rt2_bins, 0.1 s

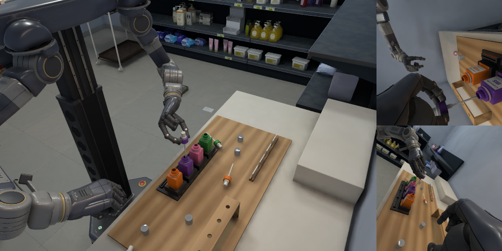R 459 -356 229, 12 32 -94, 32 88 34, 25, tips 15 19 125, 15 74 126, 6 44 74, -10 40 66, -22 39 59. L 441 -32 199, 85 -24 -47, 26 97 -2, 21, tips 15 -27 124, 24 -62 125, 6 -64 126, -10 -43 55, -22 -42 51. Base. Camera 859 -578 803, -45 63 -63, 84 55 -5

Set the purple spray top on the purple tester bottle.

0 128 128 128 128 128 128 190 128 128 128 128 128 128 128 128 128 128 128 128 128 128 128 128 128 117 128 128 128 239 128 128 128 128 128 128 128 128 128 128 128 128 128 128 128 128 128 128
